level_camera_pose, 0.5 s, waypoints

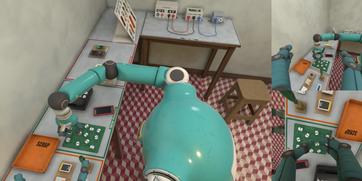R -295 752 360, -4 100 -7, -100 -4 -7, 17, tips 0 -17 144, 12 17 145, -12 17 145. L -199 457 110, -31 17 93, 95 14 29, 126, tips 0 75 145, 12 -74 147, -12 -74 147. Base. Camera 879, 0 77 64, 100 0 0
R426688340496600493400496493017t500500500i500500500m500500500 L450614277469517593595514529126t500500500i500500500m500500500 B500500500

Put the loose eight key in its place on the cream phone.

R425702338501600500401501488022t500497501i500502502m500502502
